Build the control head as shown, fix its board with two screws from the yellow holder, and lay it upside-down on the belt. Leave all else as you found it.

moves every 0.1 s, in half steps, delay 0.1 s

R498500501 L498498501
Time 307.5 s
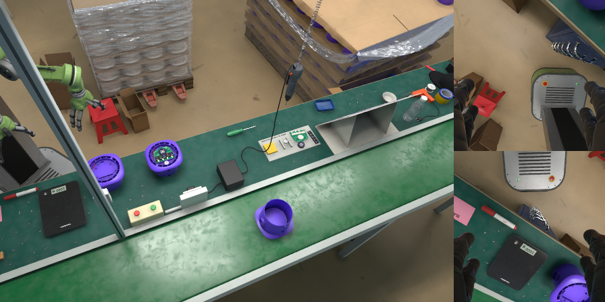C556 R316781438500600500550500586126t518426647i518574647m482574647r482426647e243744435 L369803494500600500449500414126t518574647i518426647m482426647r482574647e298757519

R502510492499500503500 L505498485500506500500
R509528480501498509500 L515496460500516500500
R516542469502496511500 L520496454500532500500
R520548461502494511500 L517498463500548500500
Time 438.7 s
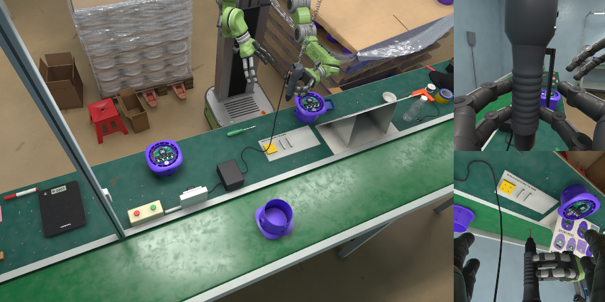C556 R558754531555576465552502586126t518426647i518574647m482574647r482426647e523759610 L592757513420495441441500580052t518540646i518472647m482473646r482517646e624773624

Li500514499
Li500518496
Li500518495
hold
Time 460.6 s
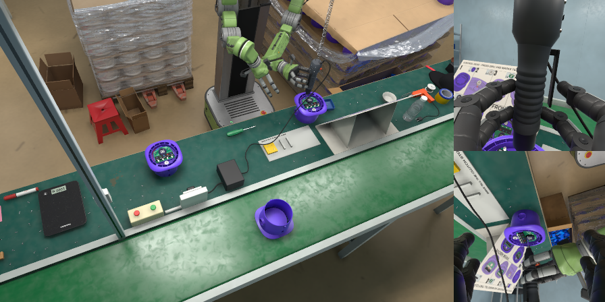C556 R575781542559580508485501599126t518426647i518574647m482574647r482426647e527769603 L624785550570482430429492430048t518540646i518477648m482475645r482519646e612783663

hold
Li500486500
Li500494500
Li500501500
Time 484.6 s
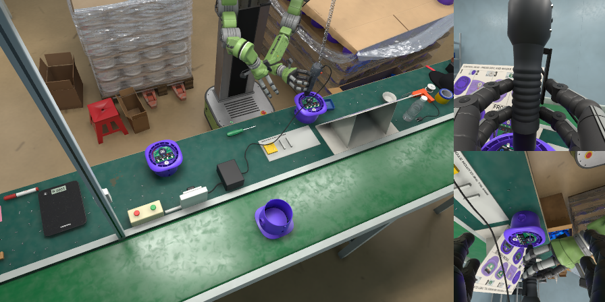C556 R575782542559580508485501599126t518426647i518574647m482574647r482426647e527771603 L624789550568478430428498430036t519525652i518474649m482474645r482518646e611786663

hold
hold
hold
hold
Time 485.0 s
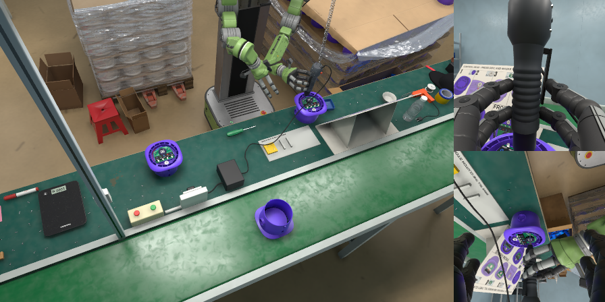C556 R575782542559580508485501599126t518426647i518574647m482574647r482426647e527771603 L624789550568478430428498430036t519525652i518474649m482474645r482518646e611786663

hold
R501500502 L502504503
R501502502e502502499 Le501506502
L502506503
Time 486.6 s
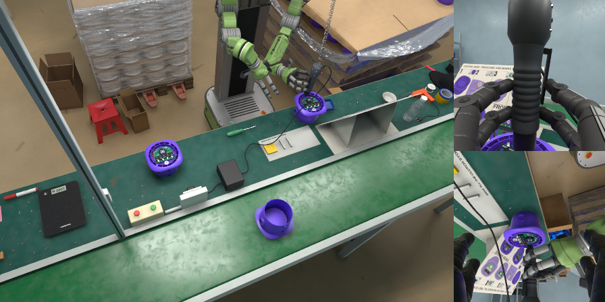C556 R575783542559580508485501599126t518426647i518574647m482574647r482426647e527771603 L624790550568478430428498430036t519525652i518474649m482474645r482518646e611786663

hold
hold
hold
hold
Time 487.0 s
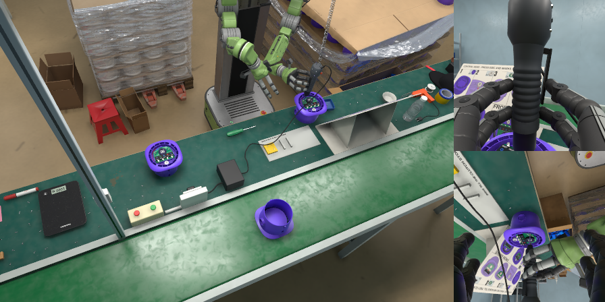C556 R575783542559580508485501599126t518426647i518574647m482574647r482426647e527771603 L624790550568478430428498430036t519525652i518474649m482474645r482518646e611786663

hold
hold
hold
hold
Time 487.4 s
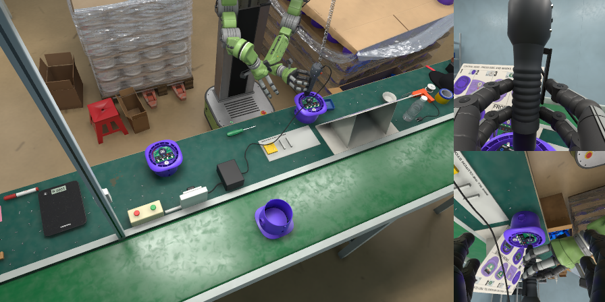C556 R575783542559580508485501599126t518426647i518574647m482574647r482426647e527771603 L624790550568478430428498430036t519525652i518474649m482474645r482518646e611786663

hold
R501500502
R501502502 L500504504
Re500502500 L502506503e500504500
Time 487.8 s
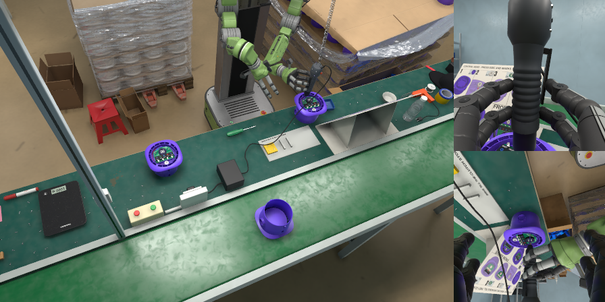C556 R575783542559580508485501599126t518426647i518574647m482574647r482426647e527771603 L624790550568478430428498430036t519525652i518474649m482474645r482518646e611786663

hold
L502504503
hold
hold
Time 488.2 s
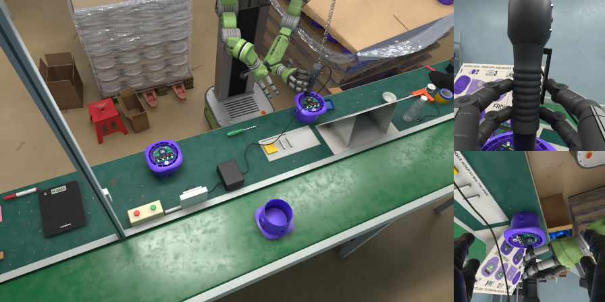C556 R575783542559580508485501599126t518426647i518574647m482574647r482426647e527771603 L624790550568478430428498430036t519525652i518474649m482474645r482518646e611787663

hold
hold
hold
hold
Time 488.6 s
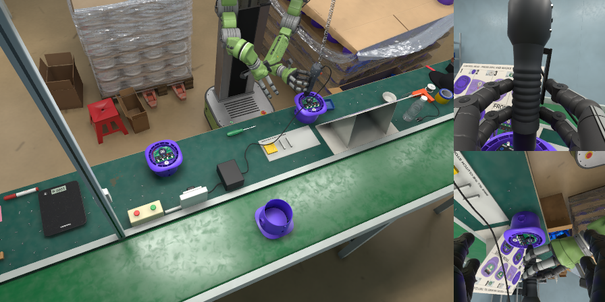C556 R575783542559580508485501599126t518426647i518574647m482574647r482426647e527771603 L624790550568478430428498430036t519525652i518474649m482474645r482518646e611787663

hold
hold
hold
hold
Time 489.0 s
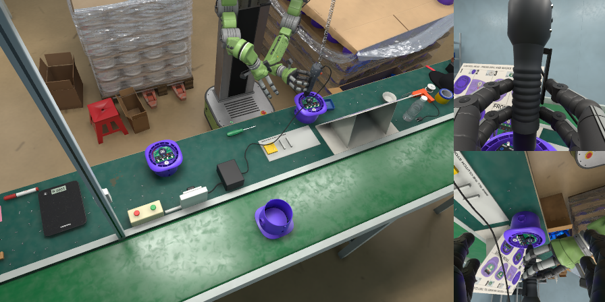C556 R575783542559580508485501599126t518426647i518574647m482574647r482426647e527771603 L624790550568478430428498430036t519525652i518474649m482474645r482518646e611787663

hold
hold
hold
hold
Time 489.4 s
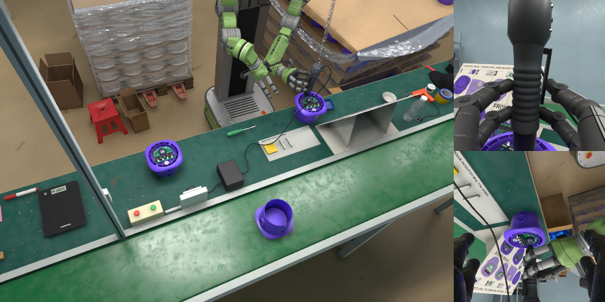C556 R575783542559580508485501599126t518426647i518574647m482574647r482426647e527771603 L624790550568478430428498430036t519525652i518474649m482474645r482518646e611787663

hold
hold
hold
hold
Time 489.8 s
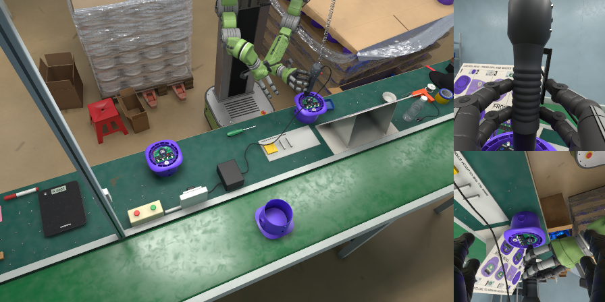C556 R575783542559580508485501599126t518426647i518574647m482574647r482426647e527771603 L624790550568478430428498430036t519525652i518474649m482474645r482518646e611787663

hold
R501500502
R501502502e501504497 L502504503e500504500
L502506503
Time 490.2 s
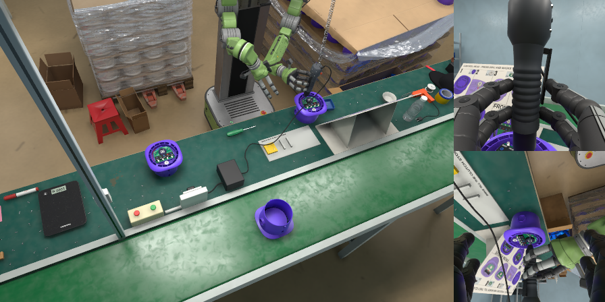C556 R575784542559580508485501599126t518426647i518574647m482574647r482426647e527772603 L624790550568478430428498430036t519525652i518474649m482474645r482518646e611787663

hold
hold
hold
hold
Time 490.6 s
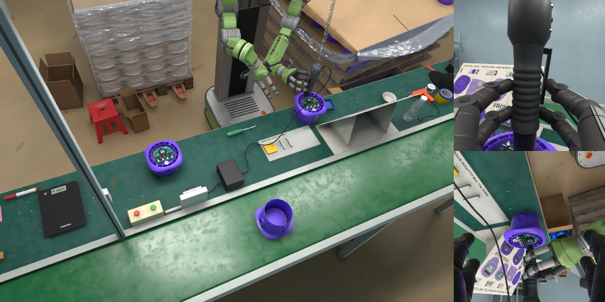C556 R575784542559580508485501599126t518426647i518574647m482574647r482426647e527772603 L624790550568478430428498430036t519525652i518474649m482474645r482518646e611787663

hold
hold
hold
hold
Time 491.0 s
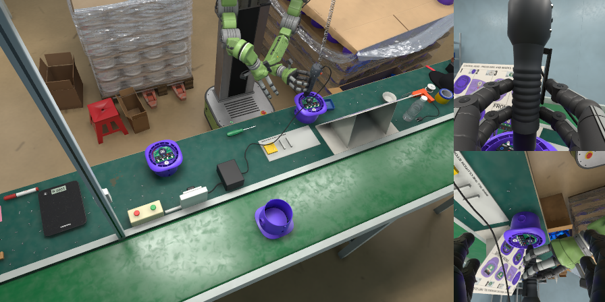C556 R575784542559580508485501599126t518426647i518574647m482574647r482426647e527772603 L624790550568478430428498430036t519525652i518474649m482474645r482518646e611787663

hold
hold
hold
hold
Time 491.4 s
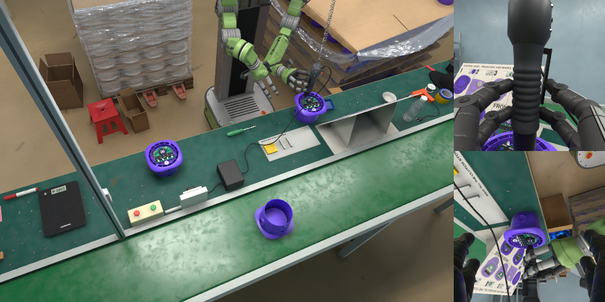C556 R575784542559580508485501599126t518426647i518574647m482574647r482426647e527772603 L624790550568478430428498430036t519525652i518474649m482474645r482518646e611787663

hold
hold
hold
hold
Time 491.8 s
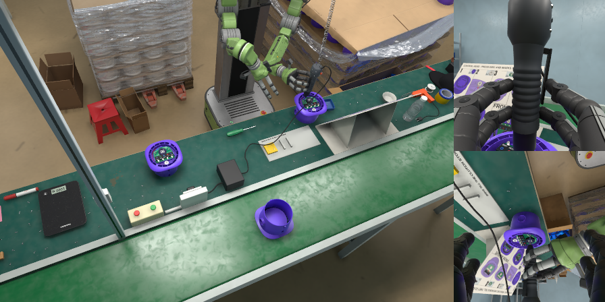C556 R575784542559580508485501599126t518426647i518574647m482574647r482426647e527772603 L624790550568478430428498430036t519525652i518474649m482474645r482518646e611787663

hold
hold
hold
hold
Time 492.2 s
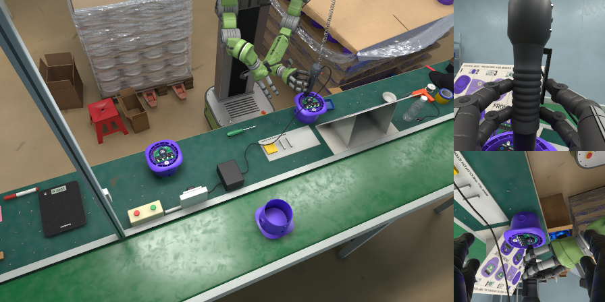C556 R575784542559580508485501599126t518426647i518574647m482574647r482426647e527772603 L624790550568478430428498430036t519525652i518474649m482474645r482518646e611787663

L500504504
L500506504
hold
hold
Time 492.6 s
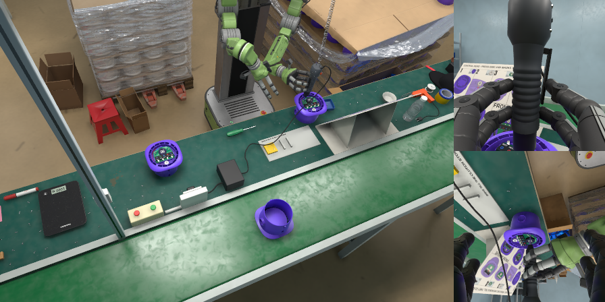C556 R575784542559580508485501599126t518426647i518574647m482574647r482426647e527772603 L624791550568478430428498430036t519525652i518474649m482474645r482518646e611787663

hold
L502500503
L502494503
L502486503
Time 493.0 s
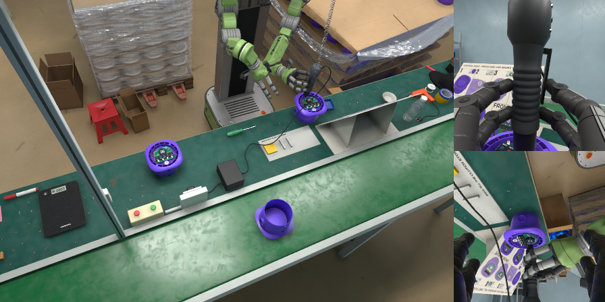C556 R575784542559580508485501599126t518426647i518574647m482574647r482426647e527772603 L624790550568478430428498430036t519525652i518474649m482474645r482518646e612787663

L500482504
L500478504
L502480503
L502486503
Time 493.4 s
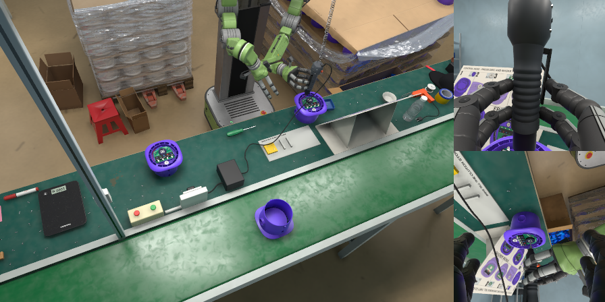C556 R575784542559580508485501599126t518426647i518574647m482574647r482426647e527772603 L624786550568478430428498430036t519525652i518474649m482474645r482518646e612787664

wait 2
L501500502
hold
Lt500499499i500491500
Lt500524498i500485500
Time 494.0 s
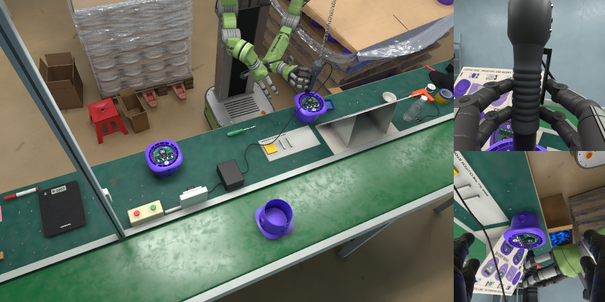C556 R575784542559580508485501599126t518426647i518574647m482574647r482426647e527772603 L624785550568478430428498430037t519526652i518473649m482474645r482518646e612786664

Li500484500
Lt500525497i500490500
Lt500522495i500501500
Lt500510498i500505500
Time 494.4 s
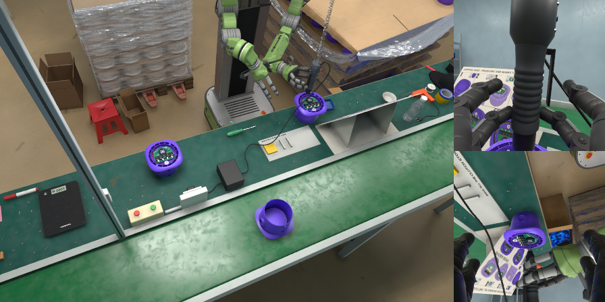C556 R575784542559580508485501599126t518426647i518574647m482574647r482426647e527772603 L624785550568478430428498430080t518555649i518459649m482474645r482518646e612786664

Lt500502499i500506500
Lt500496501
hold
hold
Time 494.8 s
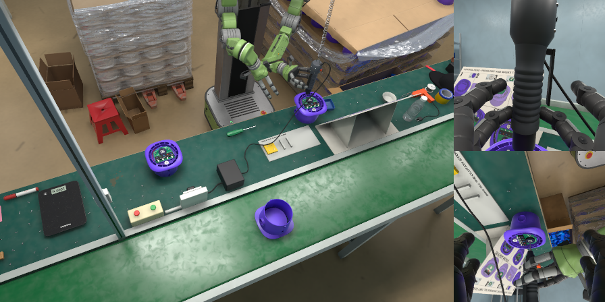C556 R575784542559580508485501599126t518426647i518574647m482574647r482426647e527772603 L624785550568478430428498430077t518557648i518465649m482474645r482518646e612786664

hold
hold
hold
Li500507497
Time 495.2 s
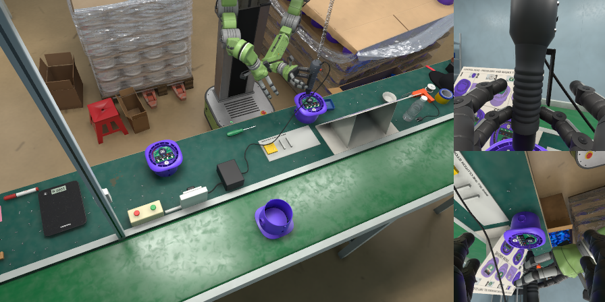C556 R575784542559580508485501599126t518426647i518574647m482574647r482426647e527772603 L624785550568478430428498430076t518557649i518465649m482474645r482518646e612786664

Li500511497
hold
hold
hold
